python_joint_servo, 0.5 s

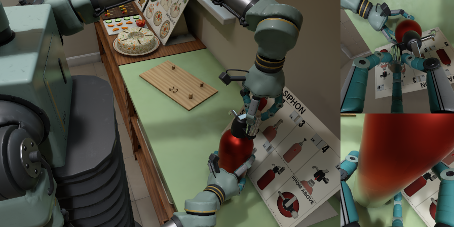R joints 8 7 -21 92 -132 35 -148, 548 2 100, 70 67 -24, 69 -72 0, 110, tips 0 -77 146, 48 30 148, -47 29 148. L joints 108 4 -111 73 -95 93 144, 547 -16 335, 0 0 -100, -32 95 0, 23, tips 0 17 147, 18 -10 146, -18 -11 146. Torso joints 441. Base. Camera 243 -505 850, 13 71 -69, 98 -18 0
right.servo_j([0.133, 0.126, -0.366, 1.599, -2.297, 0.608, -2.589])
right.gripper.move(0.110)
right.move_thumb(0.000, -0.077, 0.146)
right.move_index(0.048, 0.030, 0.148)
right.move_middle(-0.047, 0.029, 0.148)
left.servo_j([1.888, 0.074, -1.932, 1.270, -1.651, 1.626, 2.507])
left.gripper.move(0.023)
left.move_thumb(0.000, 0.017, 0.147)
left.move_index(0.018, -0.010, 0.146)
left.move_middle(-0.018, -0.011, 0.146)
torso.move(0.441)
base.move(0.000, 0.000, 0.000)

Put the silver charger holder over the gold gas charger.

right.servo_j([0.132, 0.128, -0.368, 1.600, -2.283, 0.600, -2.598])
right.gripper.move(0.095)
right.move_thumb(-0.001, -0.056, 0.150)
right.move_index(0.049, 0.016, 0.148)
right.move_middle(-0.045, 0.015, 0.147)
left.servo_j([1.889, 0.071, -1.939, 1.261, -1.642, 1.623, 2.139])
left.gripper.move(0.008)
left.move_thumb(-0.001, 0.008, 0.142)
left.move_index(0.007, -0.003, 0.141)
left.move_middle(-0.006, -0.003, 0.140)
